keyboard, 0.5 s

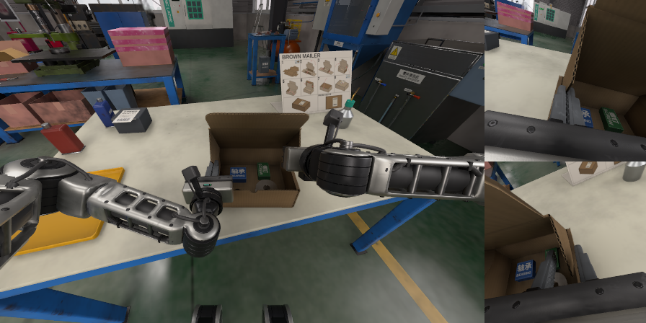R 145 282 337, 1 54 84, 100 3 -2, 30. L -81 324 333, -3 13 99, 100 -2 3, 2. Base. Head 0 43. Camera 450, 0 68 73, 100 0 0

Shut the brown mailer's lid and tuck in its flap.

R> d16 r47 s30 k15 q4 l3 L> x2
